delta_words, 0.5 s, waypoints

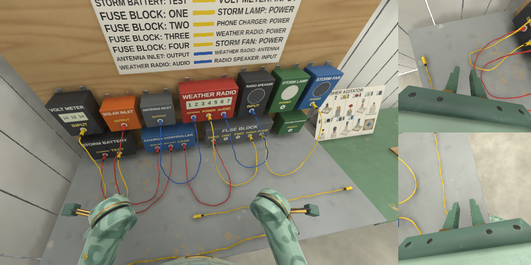R 292 581 146, 57 81 10, 16 0 -99, 23. L -289 530 132, -54 82 21, 36 0 93, 23. Base. Head 0 47. Camera 1476, 0 74 68, 100 0 0

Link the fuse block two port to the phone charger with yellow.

R right 24 down 16 near 16 cw 9 L left 25 down 25 near 40 ccw 10 B500500500
